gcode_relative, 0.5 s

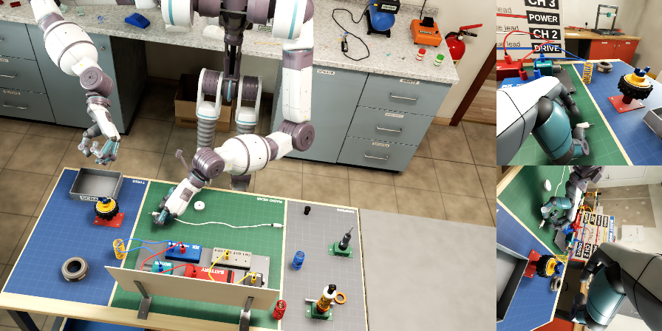R 571 -374 207, 72 -38 -58, 47 88 0, 12, tips 24 36 133, 26 81 135, 9 54 92. L 607 -157 17, -2 -58 -82, -100 4 0, 12, tips 24 -36 133, 26 -81 135, 8 -54 93. Base. Camera 1475 116 1293, -67 0 -74, -10 99 10

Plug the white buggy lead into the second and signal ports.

T2 G91 G1 X2.8 Y-5.7 Z-18.3 A0.0 B0.0 C0.0 S12.0
